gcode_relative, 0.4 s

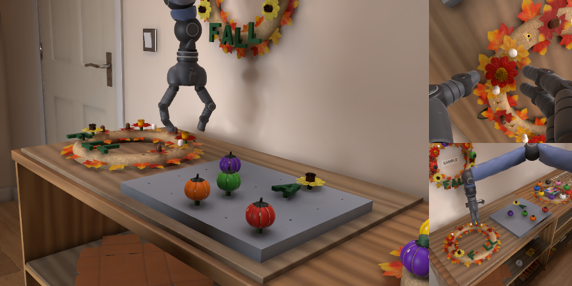R 932 -101 104, -3 -1 -100, -66 75 1, 65, tips 0 -44 176, 15 43 178, -15 43 178. Camera -162 -802 372, 85 47 -24, 49 -87 3

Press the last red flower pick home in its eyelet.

G91 G1 X35.4 Y-20.3 Z-0.6 A0.0 B0.0 C0.0 S65.4
